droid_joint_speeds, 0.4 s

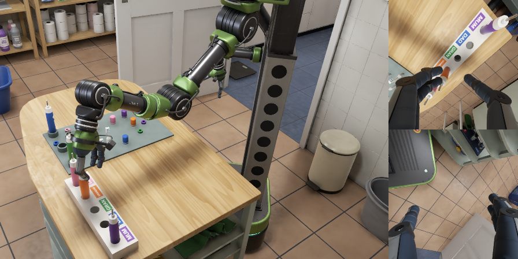R joints 0 -48 138 0 -109 0, 185 -219 760, 36 0 -93, 93 0 36, 126, tips 0 -75 146, 12 74 147, -12 74 147. L joints 54 51 72 -15 -89 -158, 458 780 1026, -2 -6 -100, 18 98 -6, 40, tips 0 29 146, 12 -28 146, -12 -28 147. Torso joints 566. Base. Camera 103 1579 1806, 6 -80 -59, -99 -12 6

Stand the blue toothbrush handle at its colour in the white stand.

[0.00, 0.00, 0.00, 0.00, 0.00, 0.00, 0.00, 0.000, 0.000, 0.000, 0.000, 0.000, 0.000, 0.000, 0.000, 0.000, -0.38, -0.06, 0.20, -0.15, -0.19, 0.16, 0.69, 0.000, 0.000, 0.000, 0.000, 0.000, 0.000, 0.000, 0.000, 0.000, 0.000, 0.000, 0.000, 0.000]
